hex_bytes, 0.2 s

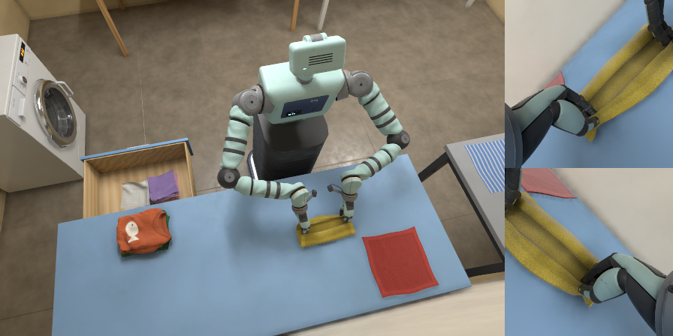R 235 1329 342, 7 100 1, 21 -1 -98, 2, tips 14 34 103, 18 49 105, 3 48 105. L 410 1328 388, -6 100 -2, -21 0 98, 2, tips 14 -34 102, 17 -48 104, 4 -50 104. Base. Camera 2147, 0 90 43, 100 0 0

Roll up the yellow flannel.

80373B7F5832806803FFF8008008008008008008008008007FD8C37F77D5800800FFF8008008008008008007FE80C7FE800800800
